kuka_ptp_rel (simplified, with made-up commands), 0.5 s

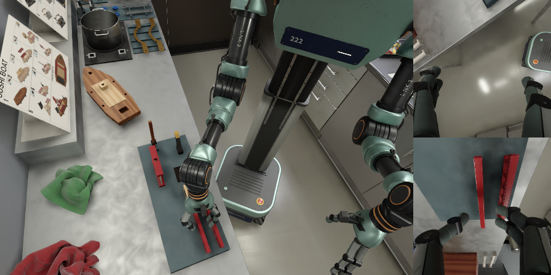R joints 24 -3 69 10 -77 -131, 607 -156 102, 26 22 -94, -66 75 0, 42, tips 0 -30 146, 12 30 147, -12 29 147. L joints 20 3 100 16 -104 10, 558 204 235, 25 -21 -94, -97 -11 -23, 126, tips 0 75 145, 12 -74 147, -12 -74 147. Torso joints 931. Base. Camera 826 -125 926, -54 -14 -83, -35 93 8

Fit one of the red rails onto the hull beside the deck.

R: PTP_REL {A1 0.48, A2 -0.15, A3 -1.35, A4 -0.22, A5 0.68, A6 -0.14}
R: GRIP(42.4)
L: PTP_REL {A1 0.03, A2 0.06, A3 -0.07, A4 0.07, A5 0.03, A6 0.01}
